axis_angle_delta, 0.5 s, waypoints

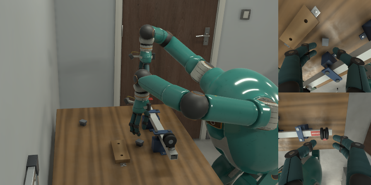R 379 -306 207, 0 1 -100, -12 -99 -1, 43, tips 0 -31 145, 12 30 147, -12 29 146. L 485 -31 84, -1 0 -100, -78 -63 1, 43, tips 0 31 145, 12 -29 146, -12 -29 146. Base. Camera 896 1099 753, -31 -87 -38, -95 31 5

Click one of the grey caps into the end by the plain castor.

right position: 0.0 0.0 0.0; thumb: 0.0 0.1 0.0; index: 0.0 0.0 0.0; middle: 0.0 0.0 0.0
left position: -0.1 -0.3 -5.1; rotation: -0.53 -0.17 -0.83 0.8; gripper: 4.3; thumb: 0.0 -0.2 0.0; index: 0.0 0.1 0.0; middle: 0.0 0.2 0.0
base: 0.0 0.0 0.0
